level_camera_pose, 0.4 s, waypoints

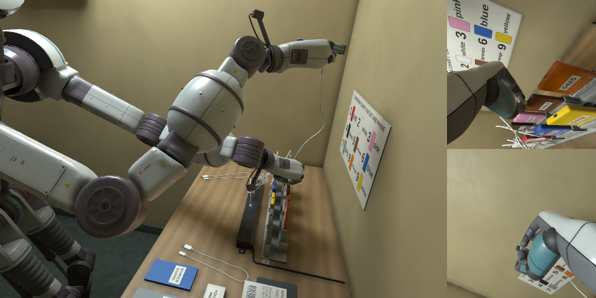R 283 56 756, 62 1 78, 78 1 -62, 2, tips 24 42 133, 27 73 136, 9 56 78. L 246 507 789, 23 76 61, -97 16 16, 0, tips 17 -48 152, 24 -73 156, 9 -55 79. Base. Camera 718, 1 44 90, 100 -2 0
R571514439562501578578501438002t500500500i500500500m500500500 L561627447523576561403516516000t500500500i500500500m500500500 B500500500

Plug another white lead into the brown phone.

R571515439562501578578501438000t501508496i501493496 L552623444524581554403519515013t503513501i499489499m500503508
